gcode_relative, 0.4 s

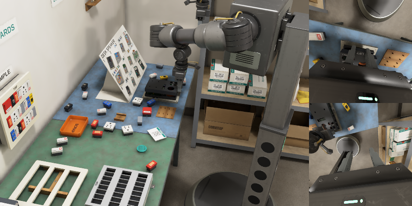R 400 -254 325, 0 0 -100, 27 -96 0, 52. L 406 -47 60, 0 0 -100, -26 96 0, 29. Base. Camera -215 1427 1045, 38 -73 -56, -88 -47 2

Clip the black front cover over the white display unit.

T2 G91 G1 X-0.4 Y-0.4 Z-11.2 A0.0 B0.1 C0.5 S0.0
